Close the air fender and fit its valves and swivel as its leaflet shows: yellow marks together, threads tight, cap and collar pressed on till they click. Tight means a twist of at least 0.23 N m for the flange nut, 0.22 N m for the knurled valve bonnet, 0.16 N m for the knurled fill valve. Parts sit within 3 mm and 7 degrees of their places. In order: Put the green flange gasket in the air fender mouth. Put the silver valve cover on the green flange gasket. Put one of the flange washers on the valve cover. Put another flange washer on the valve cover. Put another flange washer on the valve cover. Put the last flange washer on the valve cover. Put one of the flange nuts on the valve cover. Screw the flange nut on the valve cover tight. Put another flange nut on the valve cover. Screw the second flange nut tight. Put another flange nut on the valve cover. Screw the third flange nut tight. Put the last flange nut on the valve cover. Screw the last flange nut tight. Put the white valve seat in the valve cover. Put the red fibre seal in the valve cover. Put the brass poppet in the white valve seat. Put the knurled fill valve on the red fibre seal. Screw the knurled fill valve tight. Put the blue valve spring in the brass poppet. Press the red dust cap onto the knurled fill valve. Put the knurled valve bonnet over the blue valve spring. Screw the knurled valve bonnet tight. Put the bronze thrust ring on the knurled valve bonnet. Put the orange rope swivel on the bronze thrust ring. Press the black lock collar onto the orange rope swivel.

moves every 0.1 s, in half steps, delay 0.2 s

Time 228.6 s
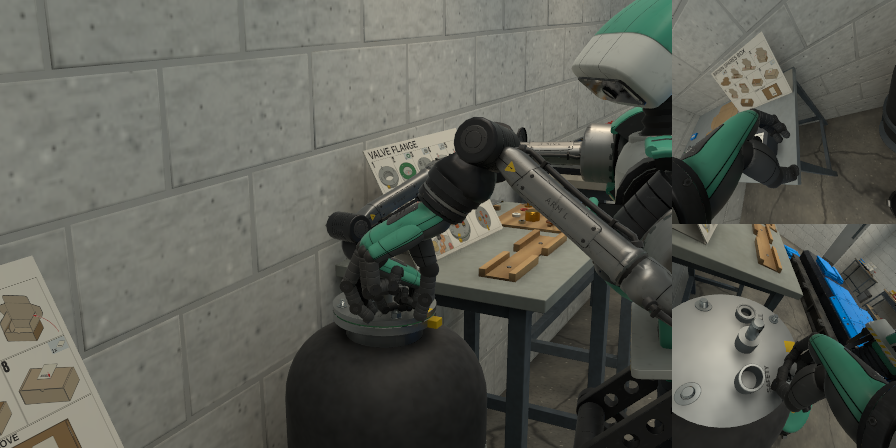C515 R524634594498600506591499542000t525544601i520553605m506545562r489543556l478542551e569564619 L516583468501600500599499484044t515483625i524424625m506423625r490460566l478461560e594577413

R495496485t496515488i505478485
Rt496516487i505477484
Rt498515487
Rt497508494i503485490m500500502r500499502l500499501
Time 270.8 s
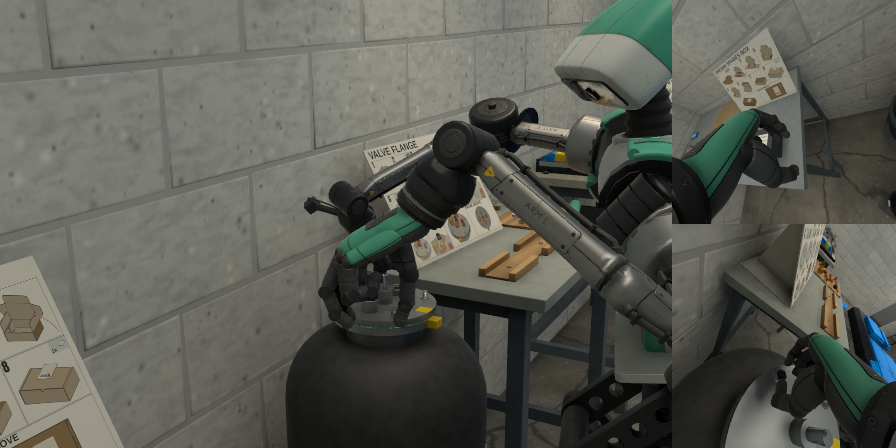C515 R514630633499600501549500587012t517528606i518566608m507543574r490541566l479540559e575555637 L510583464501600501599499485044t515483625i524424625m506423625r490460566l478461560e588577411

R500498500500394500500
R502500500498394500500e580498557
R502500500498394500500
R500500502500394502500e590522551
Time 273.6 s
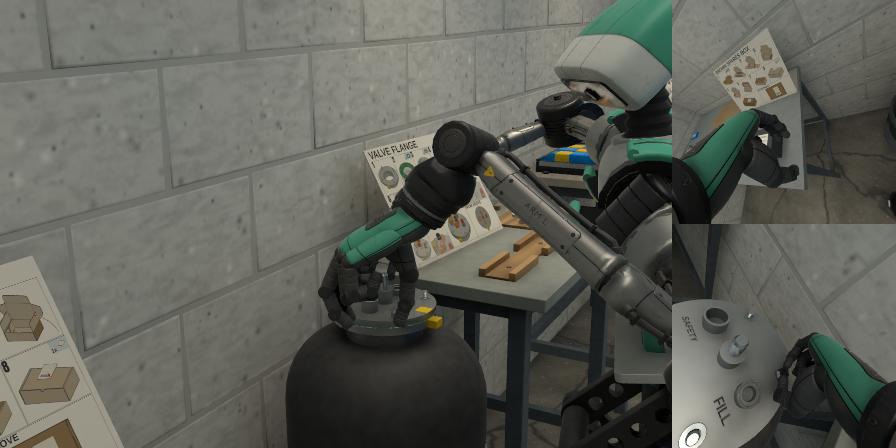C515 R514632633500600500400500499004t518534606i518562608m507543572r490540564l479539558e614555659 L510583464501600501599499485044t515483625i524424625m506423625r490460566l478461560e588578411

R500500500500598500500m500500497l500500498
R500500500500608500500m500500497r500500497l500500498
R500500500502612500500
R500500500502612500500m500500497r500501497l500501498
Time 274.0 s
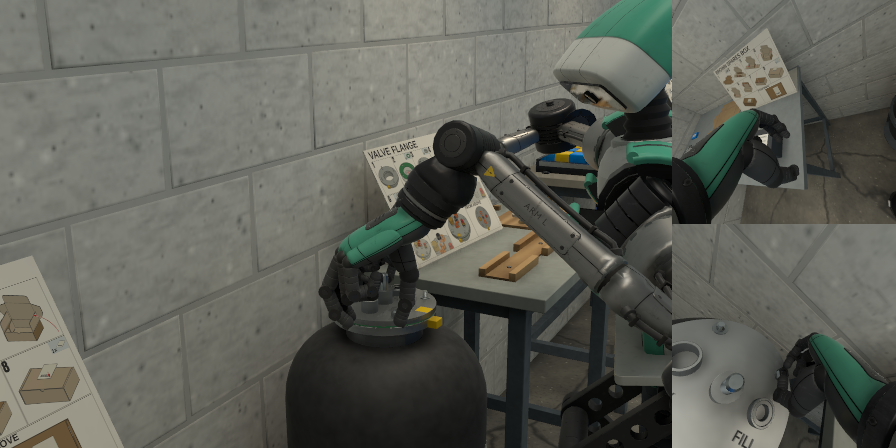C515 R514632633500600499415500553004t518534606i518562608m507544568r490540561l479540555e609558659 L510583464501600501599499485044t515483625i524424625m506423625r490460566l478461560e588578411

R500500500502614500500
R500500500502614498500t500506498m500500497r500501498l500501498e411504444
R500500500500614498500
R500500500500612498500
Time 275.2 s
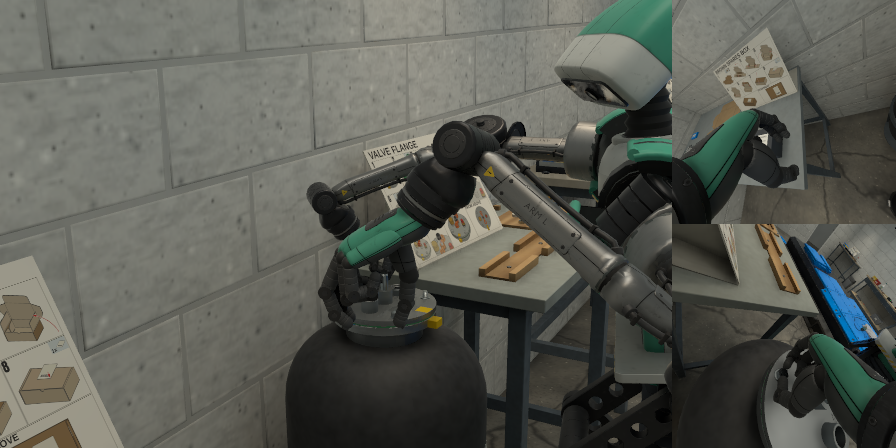C515 R514632632500600501599499516005t517533607i518561607m507545563r490542556l478542551e569562630 L510583464501600501599499485044t515483625i524424625m506423625r490460566l478461560e588577411

R502502502500614502500
R502502502500614502500
R502502502500614502500
R502502502498614502500
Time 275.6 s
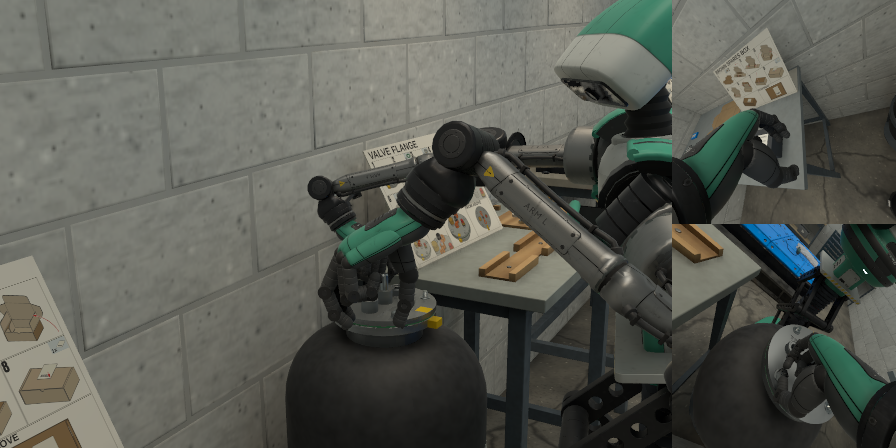C515 R514632632501600502580500440005t517533607i518561607m507545563r490542556l478542551e570568630 L509583464501600501599499485044t515483625i524424625m506423625r490460566l478461560e588577411

R502502502498614502500
R502502502500614502500
R502500502500614502500
R502500502500608502500
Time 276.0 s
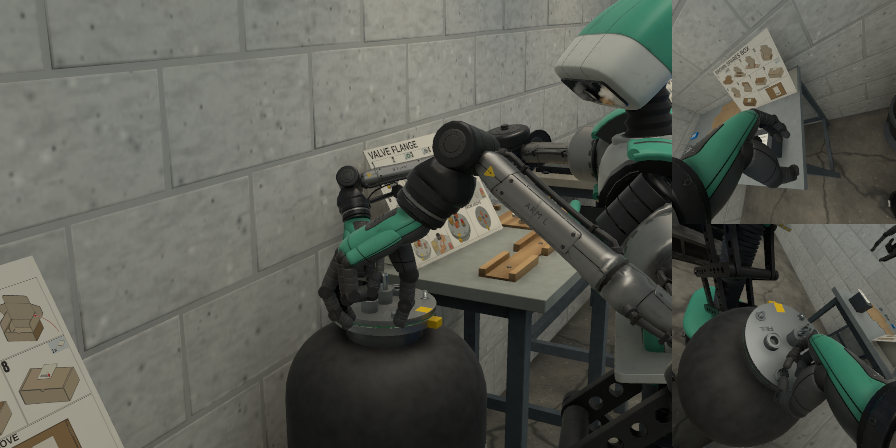C515 R514632632502600501512501401004t516533607i518561607m507545563r490542556l478542551e584568645 L510583464501600501599499485044t515483625i524424625m506423625r490460566l478461560e589577411

R502500500497572504500
R502500500497530504500
R500500500
hold
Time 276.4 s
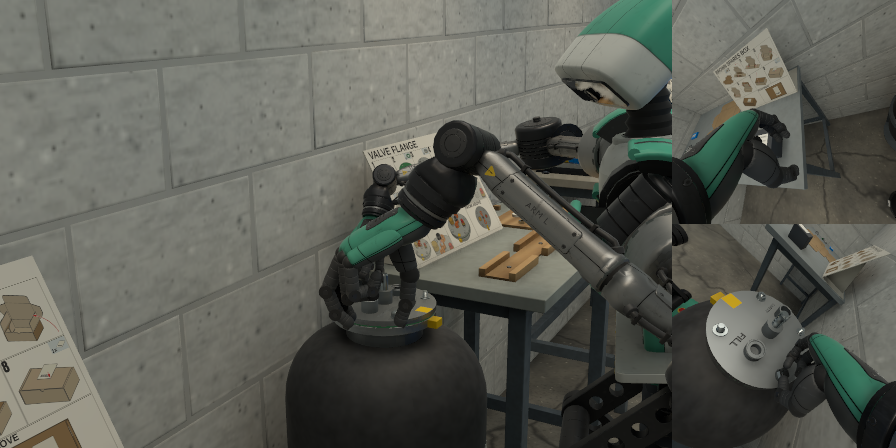C515 R514632633501600500453501412004t516534607i518562608m507545563r490542556l478542551e602566656 L510583464501600501599499485044t515483625i524424625m506423625r490460566l478461560e589577411

Rt502505497i501495499r500501500
R500500500500496502500t500502499i500498500
R500500498500488502500t500499500i500501500r500499500
R500498498500470500500r500499500
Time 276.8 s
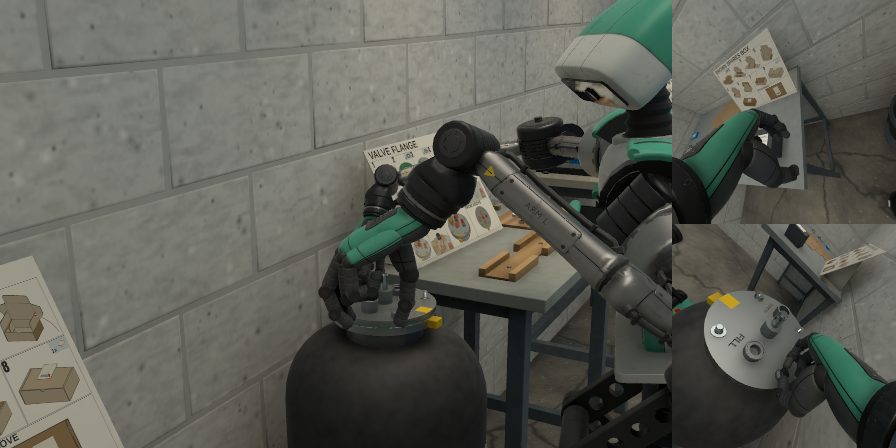C515 R514632633501600500452500412004t517534607i518562608m507545563r490543556l478542551e603566656 L510583464501600501599499485044t515483625i524424625m506423625r490460566l478461560e588577411

R500496500500450500500t500498500i500503499e455498479
R498496500500426500500t500495500i499504500m500499503r500499502l500499502
R498494500502406500500t500495500m500499505r500498503l500498503
R500496498500396500500m500499507r500499506l501498505
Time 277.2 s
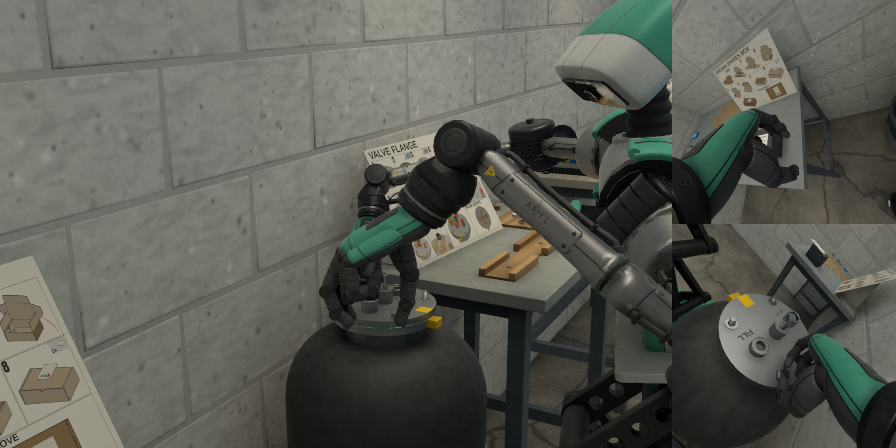C515 R514632633501600500477500403006t517533607i518564607m507545563r490542556l478542551e598567654 L510583464501600501599499485044t515483625i524424625m506423625r490460566l478461560e589577411

R500494498500394500500i500501500m500500506l500500503
R500496498500392498500t501499500m499500506r500500503l500500503
R500496500502392498500r500500502l500500502
R500498498502392500500r500500502
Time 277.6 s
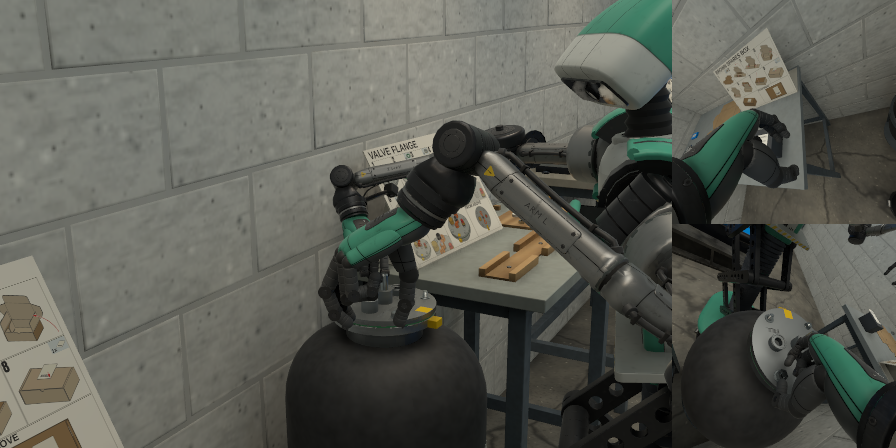C515 R514631632500600500548500412012t517528607i517566608m507543571r490540562l478540556e581568643 L510583464501600501599499485044t515483625i524424625m506423625r490460566l478461560e589577411

R502498500502394500500r500500503l501499503
R502498500502392498500m500500501
R500498500502392498500e490466488
R500498502502392500500
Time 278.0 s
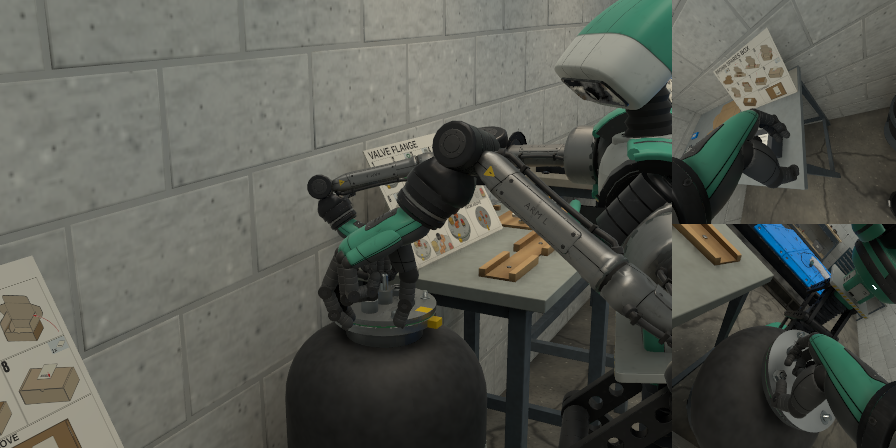C515 R514631632499600500595500470012t517528606i517567608m506543574r490540565l478540558e570567631 L510583464501600501599499485044t515483625i524424625m506423625r490460566l478461560e589577411

R502498502502392500500e511450516
R502500502500394500500
R502500502500394500500
R500500500500394500500
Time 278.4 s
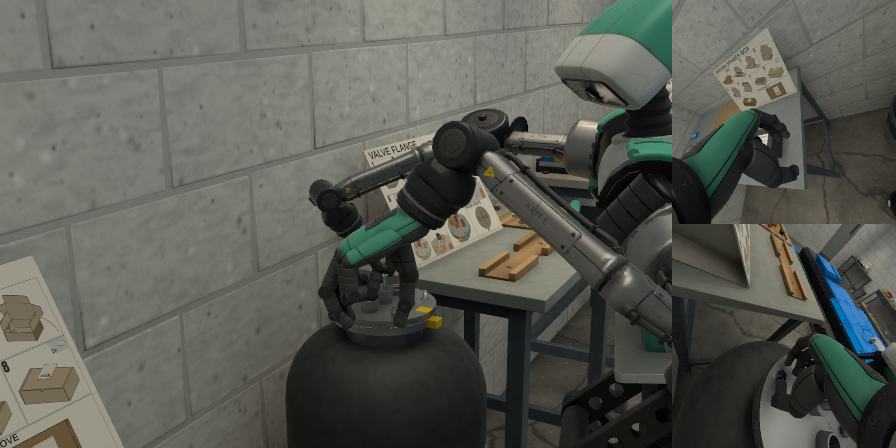C515 R514631632499600501589500545012t517528606i517567608m506543574r490540566l479539559e570560631 L510583464501600501599499485044t515483625i524424625m506423625r490460566l478461560e588577411

R502498500500394500500
R500498500500394500500
R500498500500394500500
R502498500500394500500
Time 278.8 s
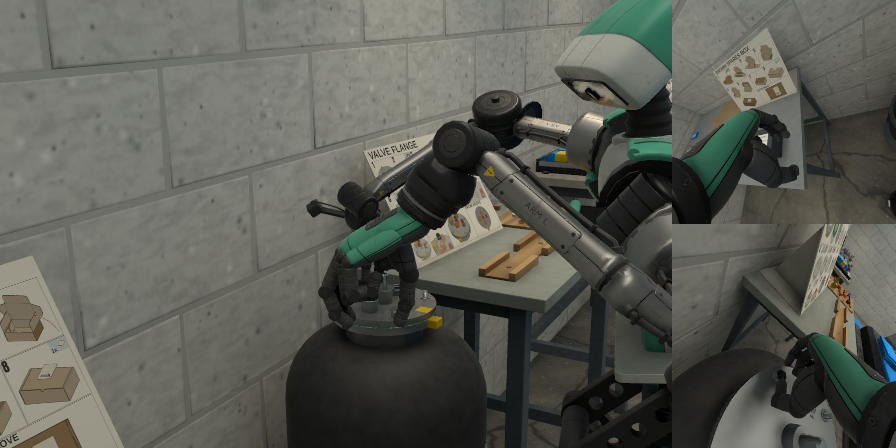C515 R514631633499600500533500594012t517528606i517567608m506543574r490540566l479539559e577552638 L510583464501600501599499485044t515483625i524424625m506423625r490460566l478461560e588577411

R502500500500394500500e577502556
R500500498498394502500e590522561
R500502500498396502500
R500502502500396502500e589526544
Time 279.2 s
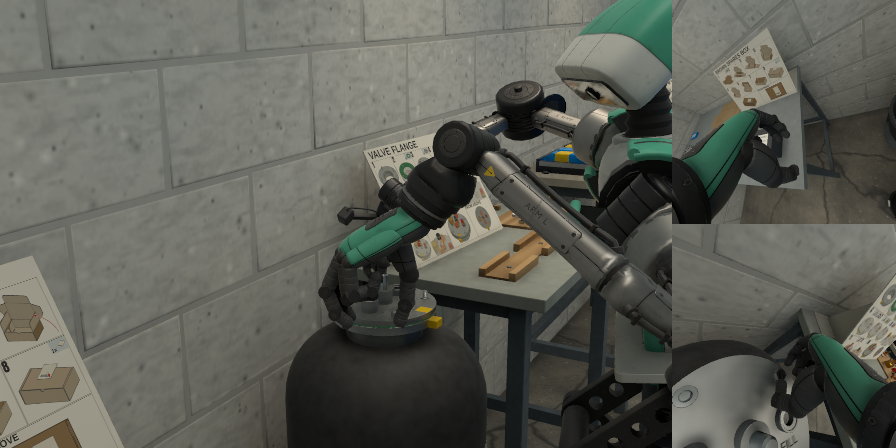C515 R514631632500600500458500591012t517528606i517567608m506543574r490540566l479539559e590548648 L510583464501600501599499485044t515483625i524424625m506423625r490460566l478461560e589577411

R500504502500394502500e583530535
R500506502498402502500
R499504504498412502500
R499506504498430500500
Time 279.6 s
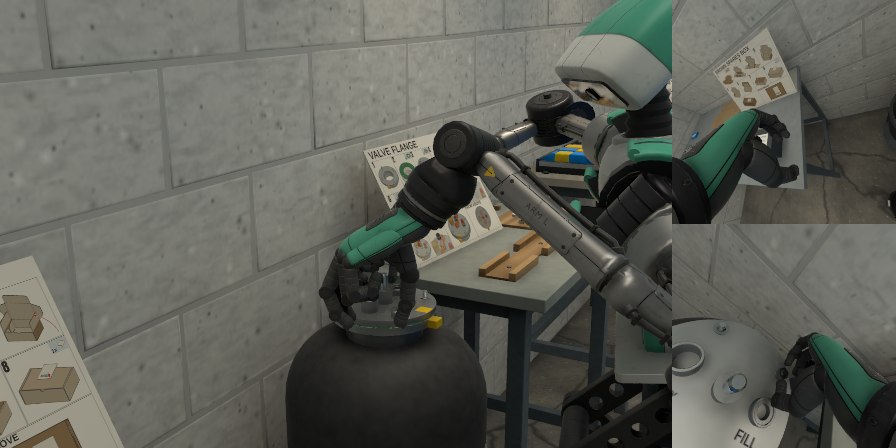C515 R514631632500600500407500537012t517528606i517567608m506543574r490540566l479539559e608554658 L510583464501600501599499485044t515483625i524424625m506423625r490460566l478461560e589578411

R497502504498462502500
hold
hold
hold
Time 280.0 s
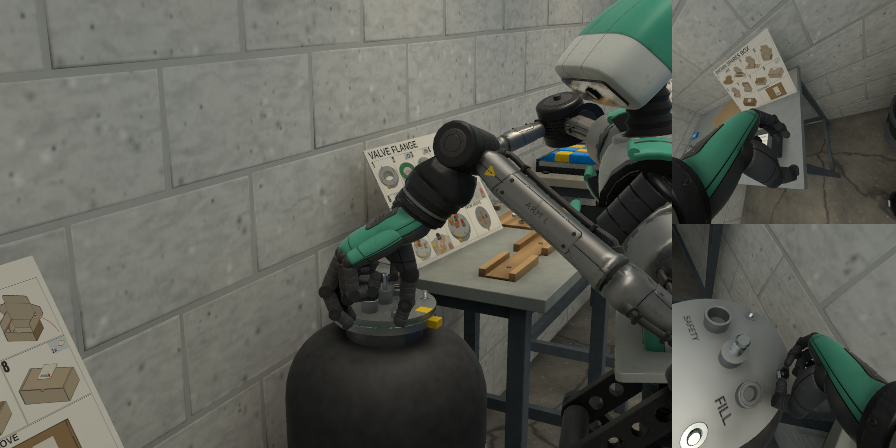C515 R514632632500600500400500497012t517528606i517567608m506543574r490540566l479539559e614555659 L510583464501600501599499485044t515483625i524424625m506423625r490460566l478461560e589577411

hold
hold
R500500502
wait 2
Rt500502500i500498500
Rt500505500i500495500
hold
Ri501495500
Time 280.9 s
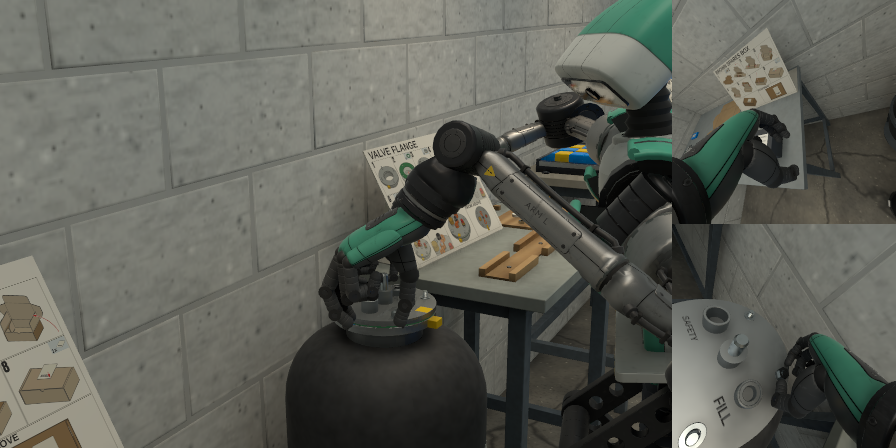C515 R514632633500600499400500498012t517528606i517566608m506543574r490540566l479539559e614555659 L510583464501600501599499485044t515483625i524424625m506423625r490460566l478461560e589577411

Ri501495500
Rt500501500i501495500
Rt500502500i500500499
Rt500503500
Rt500500499i500497498
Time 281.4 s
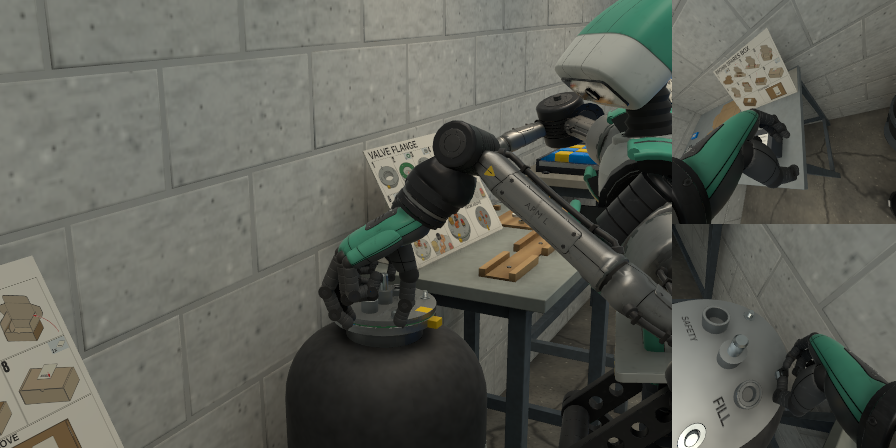C515 R514632633500600499400500498004t517533607i518561609m506543574r490540566l479539559e614555659 L510583464501600501599499485044t515483625i524424625m506423625r490460566l478461560e589577411

Rt501502498i501493498m500500498r500500498l500500498
R500500500500502500500t501503497i501491496m500500497r500500497
R502502500500528498500t500505498i501492497m500500497l501500497e502518502
R504502501500562498500m500500497r500500497e492530500
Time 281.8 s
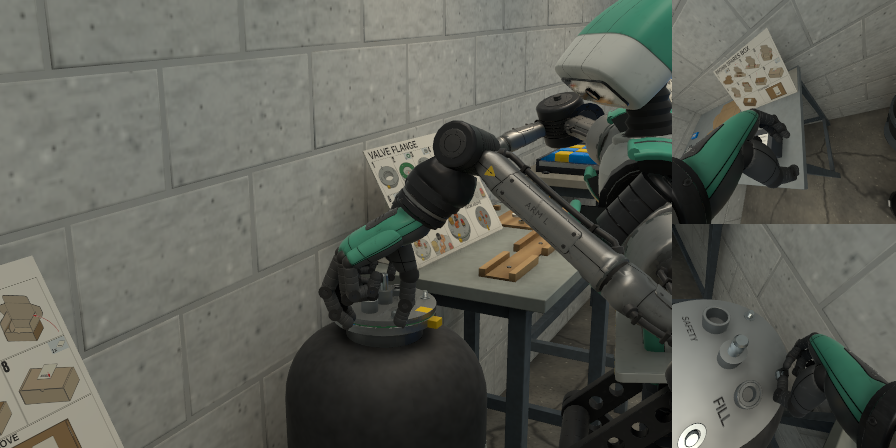C515 R514632633500600499400500498004t518533606i518561608m506543573r490540565l479539559e614555659 L510583464501600501599499485044t515483625i524424625m506423625r490460566l478461560e589577411

R504502501500588500500m500500497r500500497l501501498
R502502500500604500500m500500497l500500498
R502502500502612500500m500500497r500500497l500500498
R502502500502614500500
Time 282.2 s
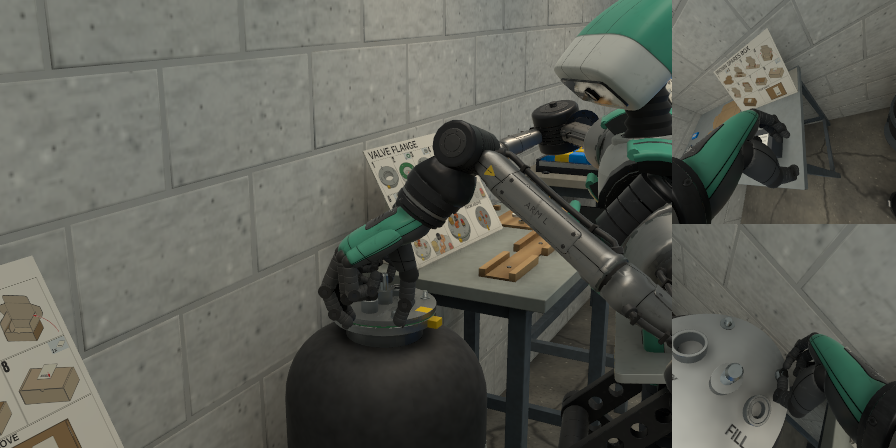C515 R514632633500600499409500542004t518533606i518561608m506543569r491540561l479540556e612559659 L510583464501600501599499485044t515483625i524424625m506423625r490460566l478461560e588578411

R502502500502614500500m500500497r499500497l500501498
R502502500500614500500e410500449
R502502500502614498500m500500497r500501498l500501498
R502502500502614498500
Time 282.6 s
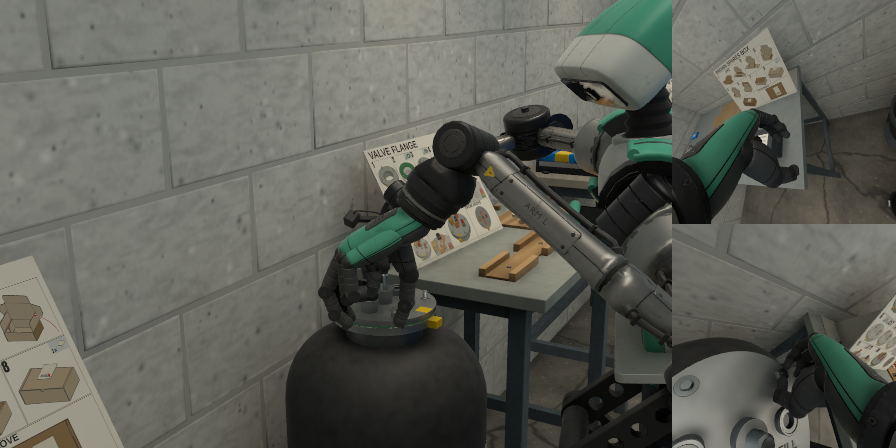C515 R514632633499600499468500595004t517532607i518560608m506543566r490540558l479540553e595560653 L510583464501600501599499485044t515483625i524424625m506423625r490460566l478461560e588578411

R502502500500612498500e434514444
R502502500500612498500t501506497m500501499r499501499l500501499e440492441
R502502500500612498500e445486440
R500502500502612500500e454498446
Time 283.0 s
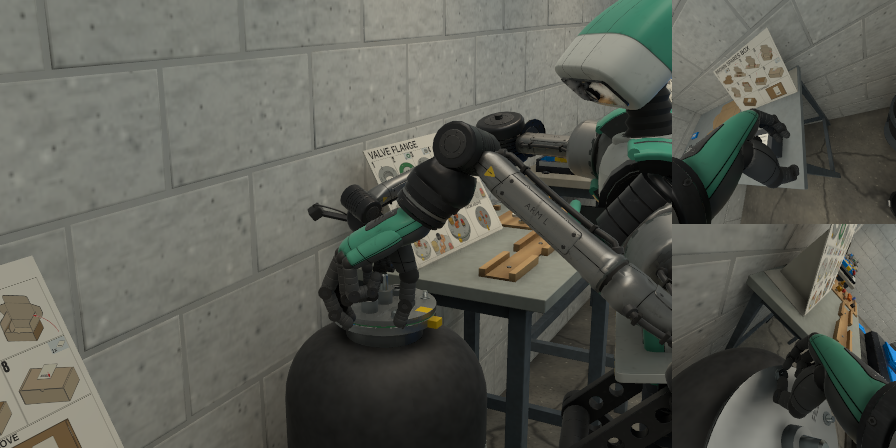C515 R514632633499600500546500589004t517532607i518560608m506543564r491541557l479541552e580562642 L510583464501600501599499485044t515483625i524424625m506423625r490460566l478461560e589577411

R500500502502612500500m500501499r500502499
R500500502500612500500
R500502502500614500500
R500502502500614502500
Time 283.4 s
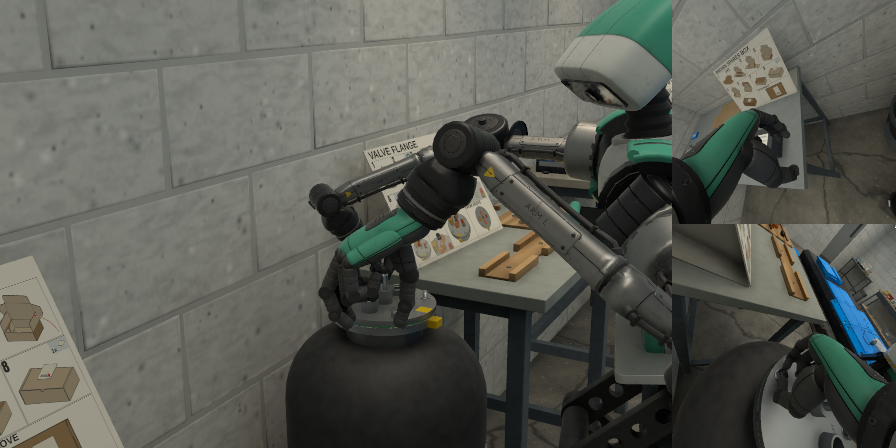C515 R514632632500600501596499528005t517532607i518560609m506545563r490542556l478542551e570562631 L510583464501600501599499485044t515483625i524424625m506423625r490460566l478461560e588578411

R499502504500612502500
R501502504500612502500
R501502504500612500500
R501502504500614500500
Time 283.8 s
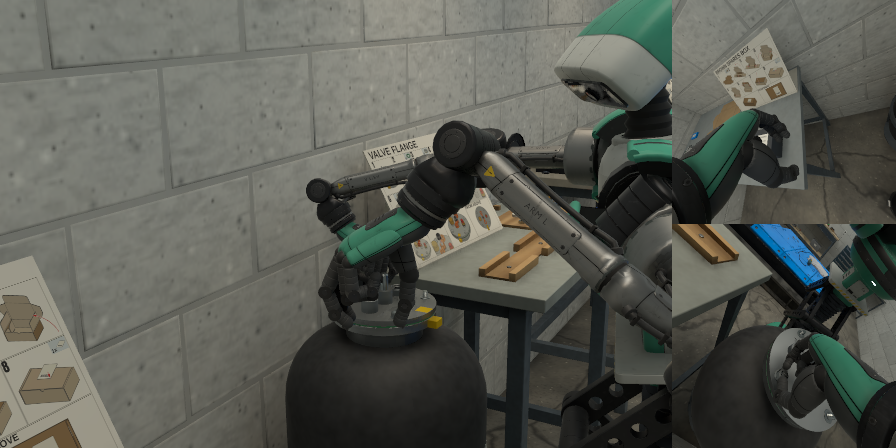C515 R514632632501600501587500450005t517532607i518560608m506545562r490543556l478542551e569568630 L510583464501600501599499485044t515483625i524424625m506423625r490460566l478461560e588578411

R501502504500614502500
R501502504500614502500
R501502506500614502500
R501502506502614502500
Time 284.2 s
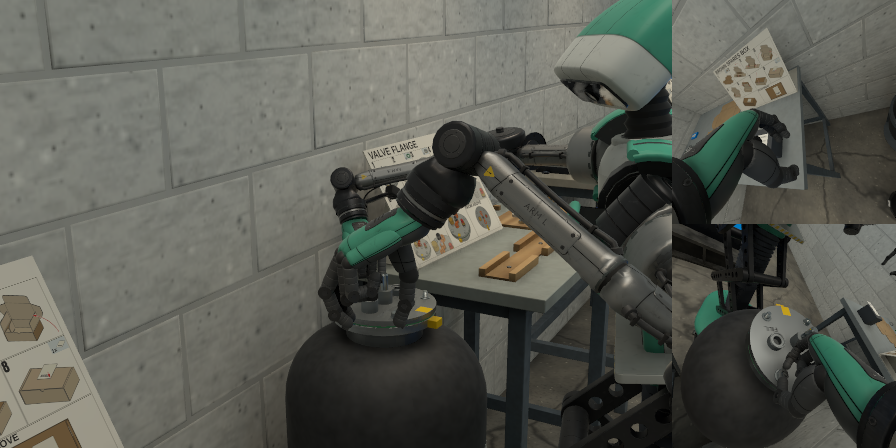C515 R514633632502600501524500403005t517532607i518560608m506545562r490543556l478542551e581569643 L510583464501600501599499485044t515483625i524424625m506423625r490460566l478461560e588578411

R501502504500596502500
R503500505499554504500
R504500503500518502500
hold
